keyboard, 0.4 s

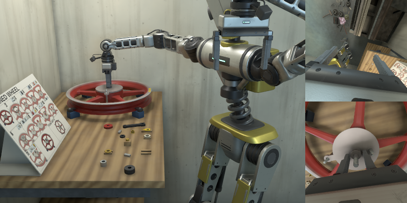R -243 486 1743, 0 100 0, 1 0 100, 40. L 217 183 820, 0 100 0, -100 0 -3, 110. Base. Camera 616, 0 32 95, 100 1 0

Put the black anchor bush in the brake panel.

R> d5 r63 s21
